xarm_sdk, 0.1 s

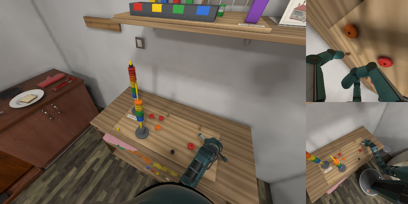R 579 -159 93, 62 10 -78, -44 86 -24, 64, tips 0 -44 144, -19 -11 99, -49 28 152. Base. Head 23 45. Camera 105 32 831, 65 28 -70, 40 -92 0
arm.set_servo_cartesian([579.0, -158.8, 93.2, -162.6, 35.4, -142.7])
arm.set_gripper_position(369)
arm.move_thumb(0.0, -43.6, 144.0)
arm.move_index(-18.6, -10.8, 99.2)
arm.move_middle(-48.6, 28.0, 152.4)
base.move(0.0, 0.0, 0.0)
head.move(23.4, 44.7)

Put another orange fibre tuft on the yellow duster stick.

arm.set_servo_cartesian([590.7, -201.6, 70.1, -162.6, 35.4, -149.2])
arm.set_gripper_position(370)
arm.move_thumb(0.0, -43.7, 144.0)
arm.move_index(-18.3, -11.1, 99.2)
arm.move_middle(-48.5, 28.3, 152.4)
